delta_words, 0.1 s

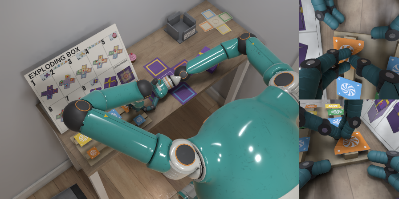R -58 1225 740, -85 34 -40, -45 -7 89, 50, tips 0 -34 131, 12 33 132, -12 33 132. L -85 1190 710, -25 92 29, 57 39 -72, 0, tips 0 9 146, 12 -5 146, -12 -5 146. Base. Camera 2021, 0 85 52, 100 0 0

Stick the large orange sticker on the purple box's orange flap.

R right 1 down 8 tipaway 1 open 1t500499501i500500500m500500500 L up 4 near 1 tipaway 0t500491496i500504498m500503498 B500500500
